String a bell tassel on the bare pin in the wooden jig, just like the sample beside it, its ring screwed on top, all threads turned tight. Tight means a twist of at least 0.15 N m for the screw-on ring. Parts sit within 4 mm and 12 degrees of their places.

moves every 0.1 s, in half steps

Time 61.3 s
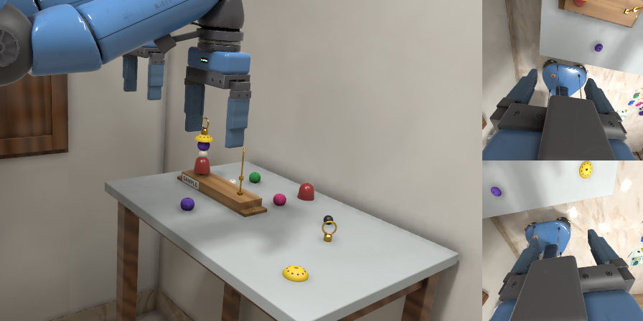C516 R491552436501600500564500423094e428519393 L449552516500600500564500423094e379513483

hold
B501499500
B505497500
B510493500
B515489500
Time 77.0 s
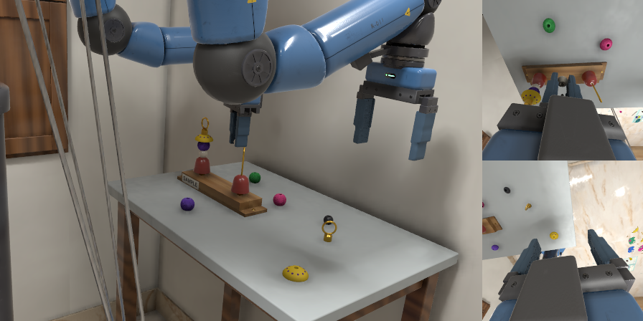C516 R561552440501600500563500422094e497519398 L503576529500600500541500409020e436517486

L511440420500510500500
L511456415
L510476426
L508490446
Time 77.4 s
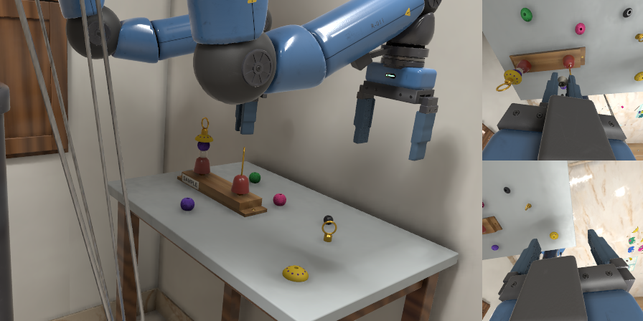C516 R561552440501600500563500422094e497519398 L506567512500600501537501407020e433518480

L503498472
hold
hold
L500500500
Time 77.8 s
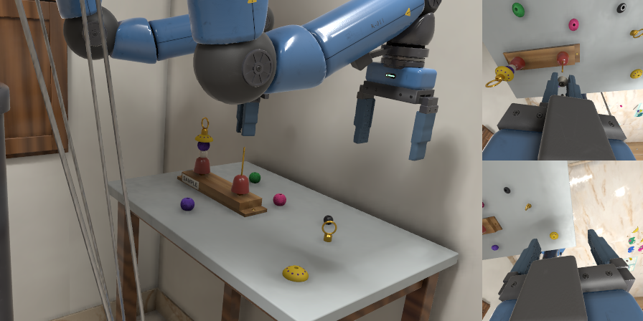C516 R561552440501600500563500422094e497519398 L506566509500600500537500407020e432518479

L500502500
L502520501
L502536501
L500534500
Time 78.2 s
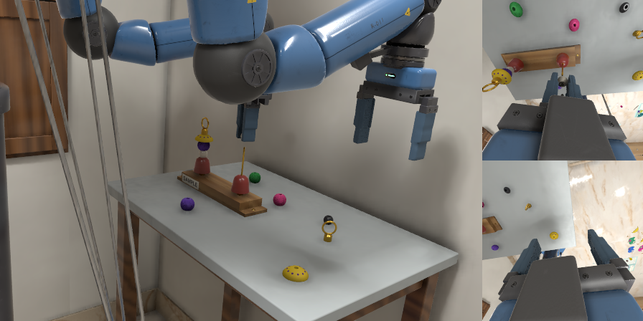C516 R561552440501600500563500422094e497519398 L506571509500600500537500407020e432518479

L499526502
L499530502
L500540500
L498552499
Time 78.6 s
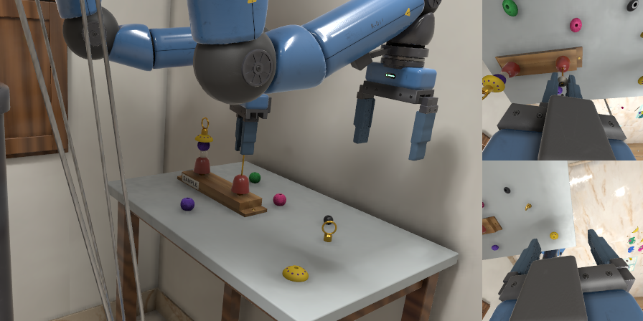C516 R561552440501600500563500422094e497519398 L506578509500600500537500407020e432519479

L500560500
L500550500
L500534500500500500513
L500516500
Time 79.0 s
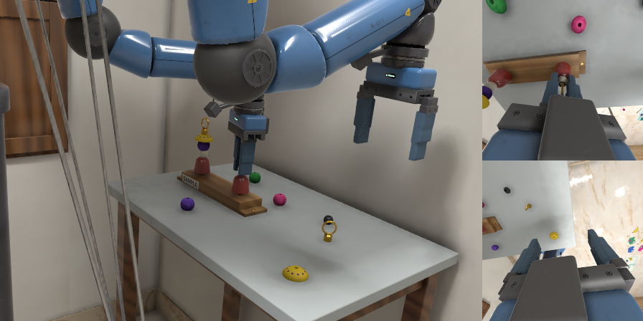C516 R561552440501600500563500422094e497519398 L506589509500600500537500407020e433518480

hold
hold
hold
hold
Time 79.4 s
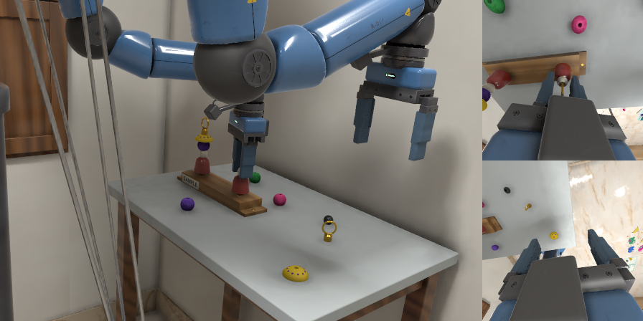C516 R561552440501600500563500422094e497519398 L506589509500600500537500407033e433518480

hold
hold
L500478500
L498454499
L495446497
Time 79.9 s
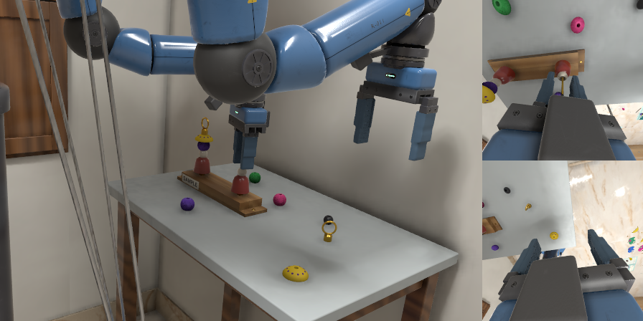C516 R561552440501600500563500422094e497519398 L506583509500600500537500407033e432518479

L489450494500500500518
L472470485501500498500
L453494478502500496500
L434518470503500495500
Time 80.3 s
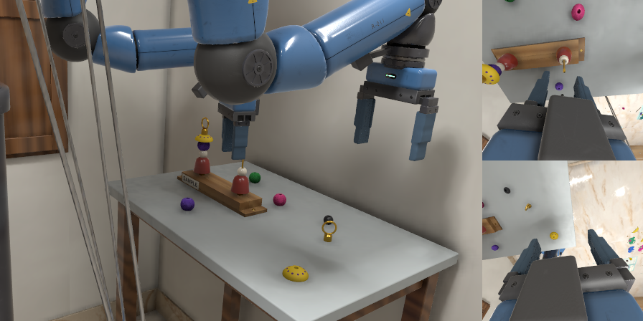C516 R561552440501600500563500422094e497519398 L499578505502600501537500407051e425520476

L423534466502500492500
L421546465503500490500
L427554466503500490500
L444560473504500493500
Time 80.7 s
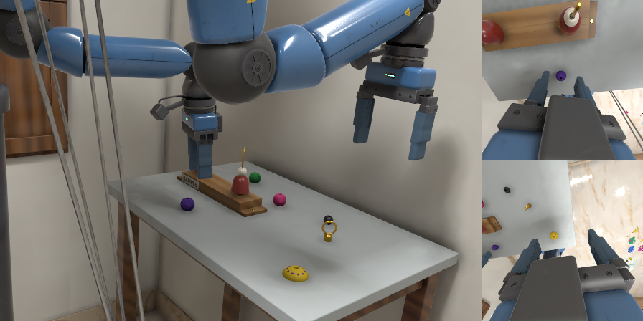C516 R560552440501600500563500422094e497519398 L482589498509600503537500407051e405520469

L462562482503500495500
L481558492
L495552497
L500544500
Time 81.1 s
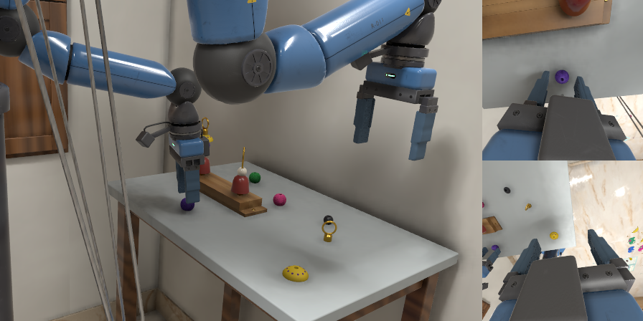C516 R561552440501600500563500422094e497519398 L479602496510599504537500407051e401519467

L500534500
L500518500501500498500
hold
hold
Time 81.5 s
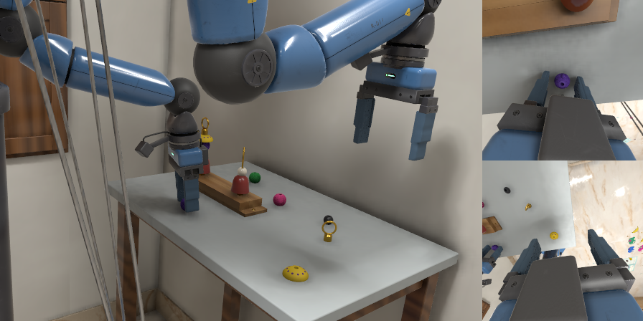C516 R561552440501600500563500422094e497519398 L479605496511599505537500407051e402519468

hold
L500504500
L500510500500500500474
hold
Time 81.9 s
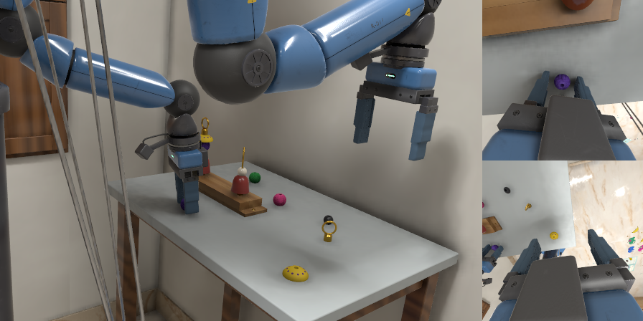C516 R561552440501600500563500422094e497519398 L479606496511599505537500407051e402519468

hold
hold
hold
hold
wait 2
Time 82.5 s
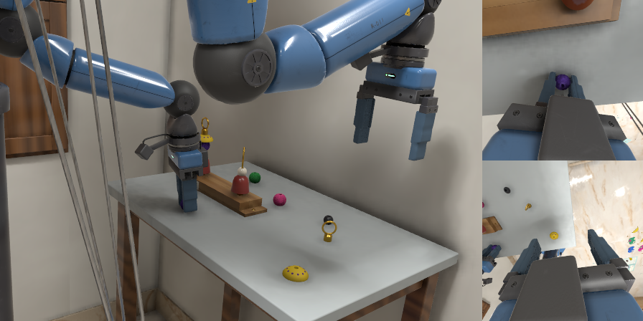C516 R561552440501600500563500422094e497519398 L479606496511599505537500407028e402519468

L502476501
L507452504
L516430508
L529416513
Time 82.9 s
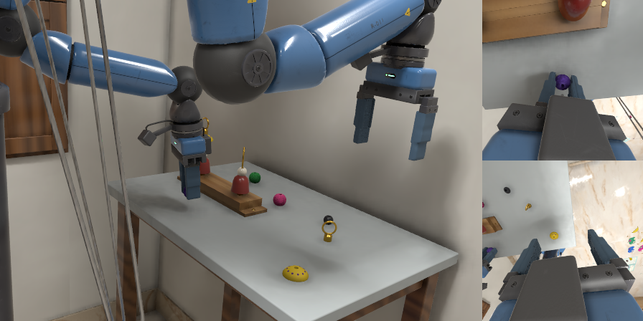C516 R561552440501600500563500422094e497519398 L480597497511599505537500407028e401519467

L538410518
L545412521
L551418522
L559422526
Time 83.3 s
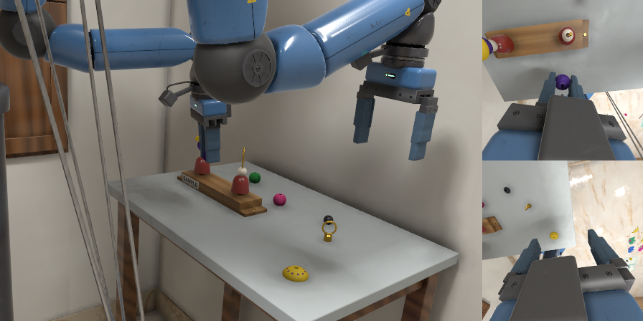C516 R561552440501600500563500422094e497519398 L490578502511599505537500407028e409520470

L564432529
L566446530
L559468526
L543486521
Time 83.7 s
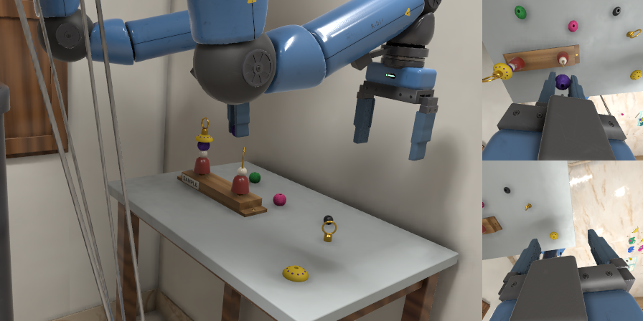C516 R561552440501600500563500422094e497519398 L504566508511599505537500407028e424520476

L522494509
L505498503
L498500499
hold
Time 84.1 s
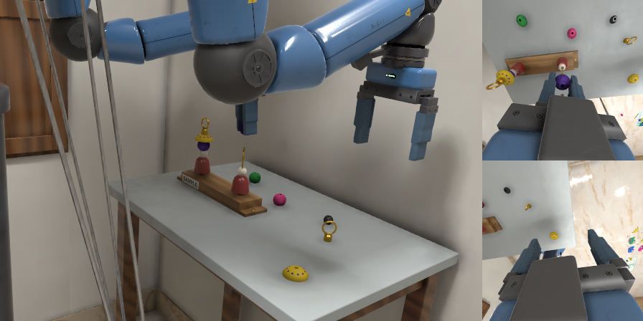C516 R561552440501600500563500422094e497519398 L507565509511599505537500407028e427519477

hold
hold
L500518500
L498534499
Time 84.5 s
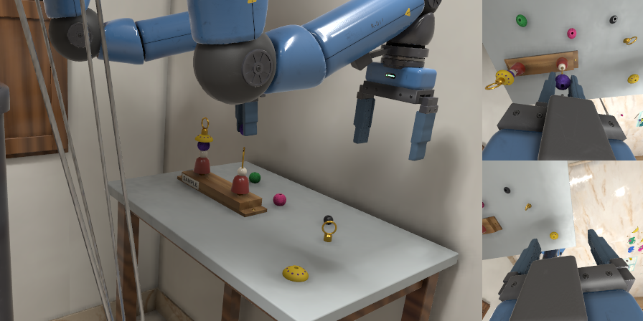C516 R561552440501600500563500422094e497519398 L507567509511599505537500407028e427519477

L496532498
L498524499
L501524498
L501526498
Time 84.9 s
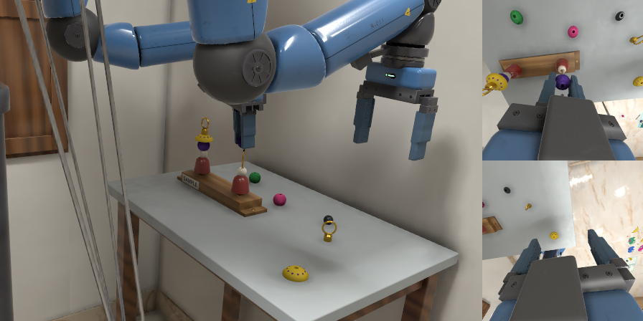C516 R561552440501600500563500422094e497519398 L506574509511599505537500407028e426520477

L500538500
L500548500
L500540500
L500526500500500500513
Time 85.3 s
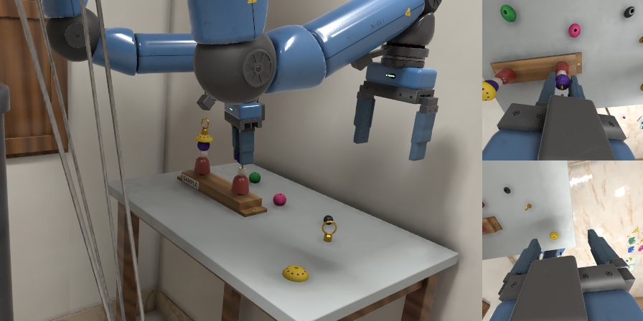C516 R561552440501600500563500422094e497519398 L506583509511599505537500407028e426520477

L500512500
hold
hold
hold
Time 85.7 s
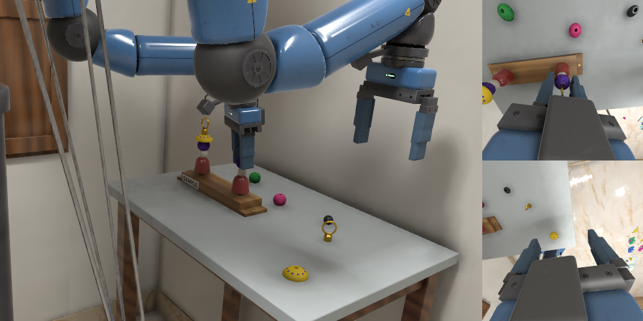C516 R561552440501600500563500422094e497519398 L506584509511599505537500407040e426520477

hold
hold
hold
R485520499501498498472 L500478500
R466542496504496497500 L497454501
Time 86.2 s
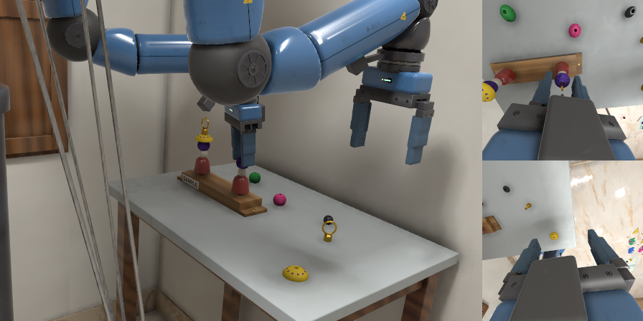C516 R558555440501600501564500423094e496519397 L507581509511599505537500407041e426520477

R450562492504494497500 L497444501
R440574489505492496500 L492446503500498500500
R436582489505492496500 L473460508500492500500
R435584491505492496500 L450480514500486500500
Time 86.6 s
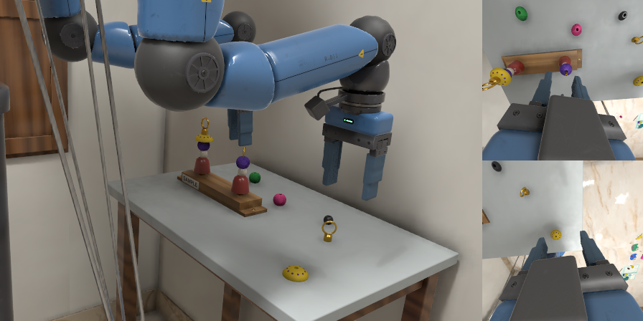C516 R546572438504600504568500427066e482520388 L502571510511599505540500409041e424520476

R438586493505492494500 L427498523500478500500
R441586492505492494500 L411508528500468500500
R447588493505492496500 L405516531500464500500
R458588494505492496500 L405520531500464500500
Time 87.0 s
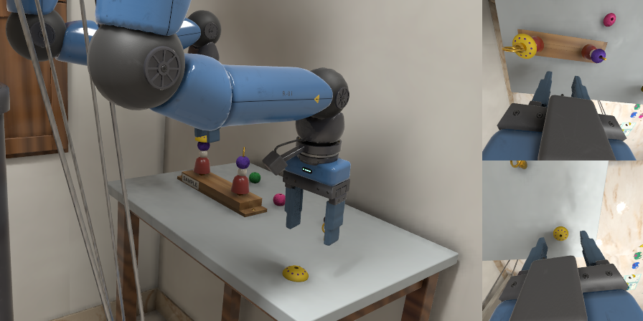C516 R533591436507599507573500431066e472519379 L483573516510599507561499420041e411520470

R477576497 L405522529500464500500
R492564498 L408524529501464503500
R500550500 L410524530501466503500
R500536500 L415522528502468501500
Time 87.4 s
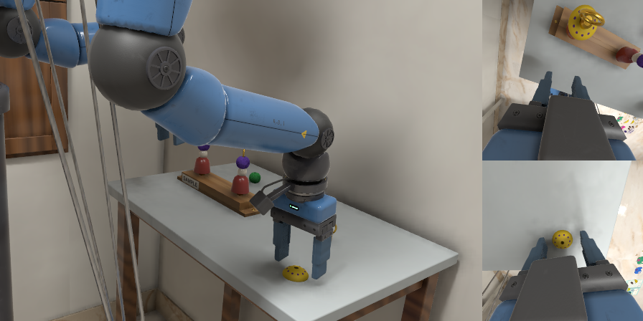C516 R531605436508599508573500432066e472519378 L463578523507599509579500439041e403519461

R500518500 L432518521502476501500
L454514514502488501500
L476508508500496500500
hold
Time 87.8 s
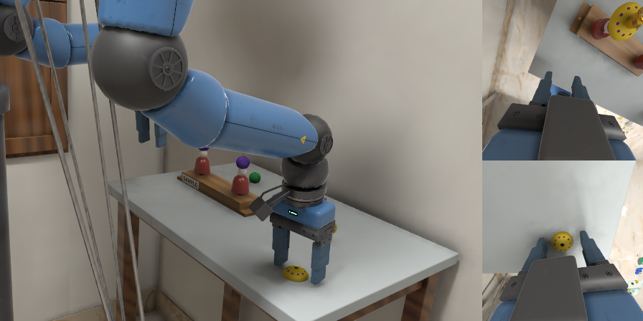C516 R531606436508599509573500432066e473519379 L454581525507599510585499447041e403518455

hold
hold
R499506502
R497510501500500500474
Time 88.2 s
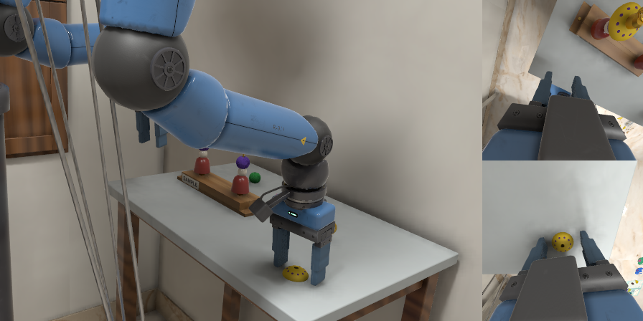C516 R531607436508599508573500432066e473519379 L454581525507599510584500446041e403518455

R497506501
hold
hold
R498502499
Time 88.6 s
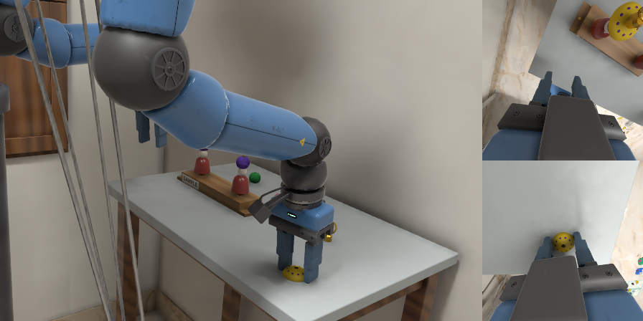C516 R531607436508599509573500432043e473519379 L454581525507599510584500446041e403518455

hold
hold
R498502499500500500497
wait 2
R497482505
R494462515500498500500
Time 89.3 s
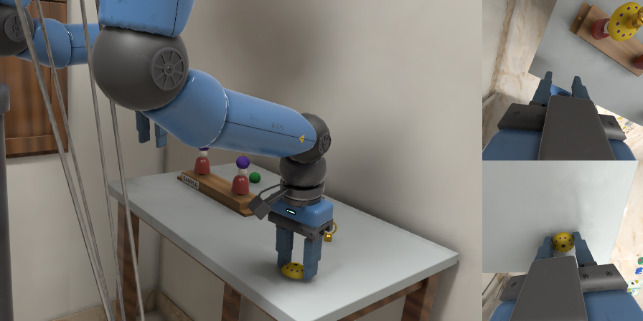C516 R531605437508599509574500432043e473519379 L454581525507599510584500446041e403518455

R488446541500490500500
R480438564500484500500
R475438582500480500500
R472442587502478501500
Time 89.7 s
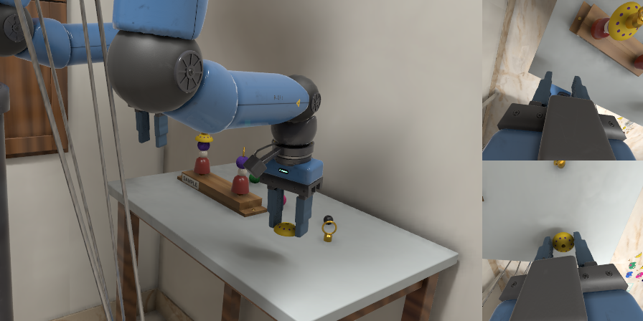C516 R526592452508599510581499442043e477520380 L454581525507599510584500446041e403518455

R470442591502478501500
R470444592499478502500
R470446592499476502500
R470446591500476500500
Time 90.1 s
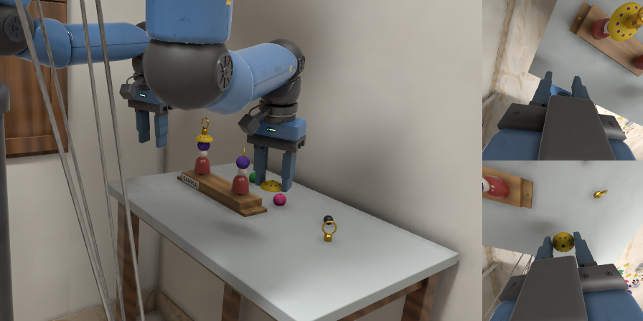C516 R519580472505599511590500457043e484520390 L454581525507599510584500446041e403518455

R470448591502478501500
R470448592502478501500
R469448594500478500500
R470448592499478502500
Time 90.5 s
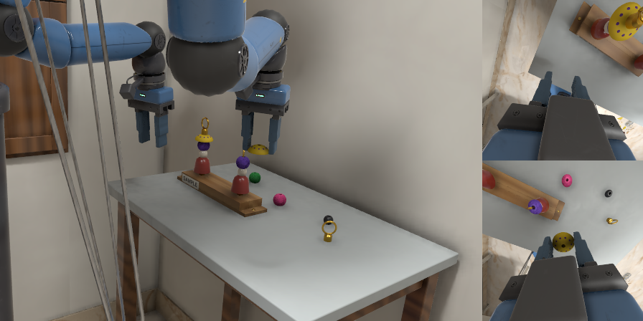C516 R512568492504599511596499473043e489518406 L454581525507599510584500446041e403518455

R470450591499478502500
R473454585502480501500
R478464568502486501500
R484474544500494500500
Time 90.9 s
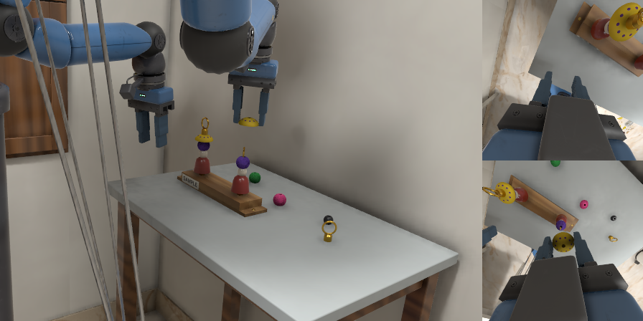C516 R507559509502599512599500485043e490513423 L454581525507599510584500446041e403518455

R492486520500498500500
hold
hold
hold
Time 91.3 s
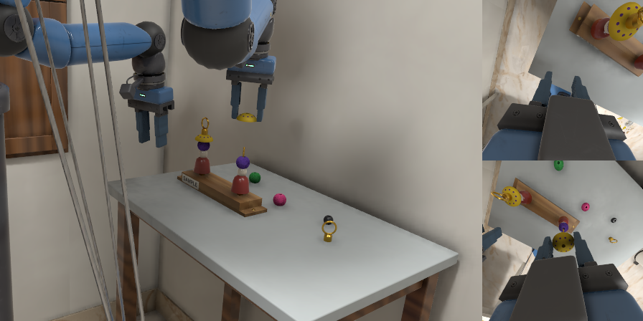C516 R506558510502599512599500486043e491512426 L454581525507599510584500446041e403518455

hold
R502522501
R501544503
R502554501
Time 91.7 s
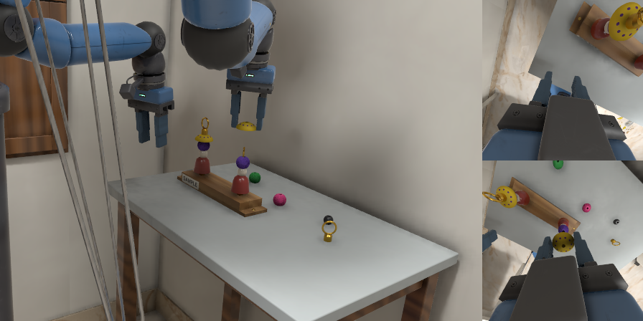C516 R507565511502599512599500485043e491512426 L454581525507599510584500446041e403518455

R500554500
R500544500
R498532499
R500524500
